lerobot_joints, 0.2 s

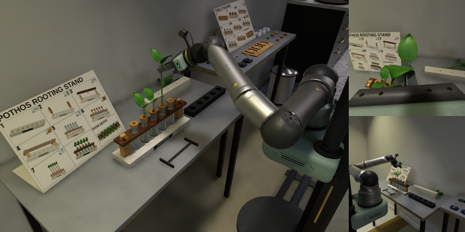R joints -94 91 -109 127 -57 -65 -51, 544 263 1092, 84 20 -50, 23 -97 0, 4. Torso joints 539. Camera -62 992 1523, 49 -66 -57, -80 -60 0
{"j1.pos": -93.8, "j2.pos": 90.5, "j3.pos": -109.4, "j4.pos": 126.5, "j5.pos": -56.5, "j6.pos": -64.5, "j7.pos": -51.4, "grip.pos": 4, "t1.pos": 538.8}

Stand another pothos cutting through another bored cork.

{"j1.pos": -94.0, "j2.pos": 91.8, "j3.pos": -108.7, "j4.pos": 126.9, "j5.pos": -55.4, "j6.pos": -64.6, "j7.pos": -51.2, "grip.pos": 0, "t1.pos": 537.2}
